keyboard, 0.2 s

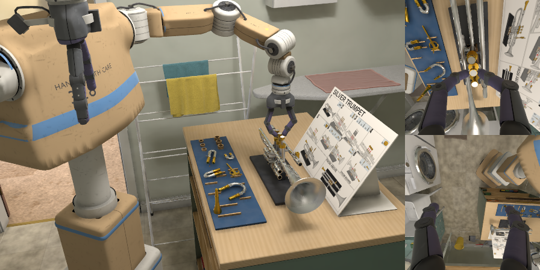R -199 215 596, 0 100 0, -17 0 99, 126, tips 0 -74 146, 0 74 147. L 227 600 1201, 0 100 0, 100 0 8, 15, tips 0 18 145, 0 -14 145. Base. Camera 784, -3 44 90, 100 6 0

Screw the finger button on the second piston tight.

L> q2 x3 thumb 0 -3 1 index 0 0 1
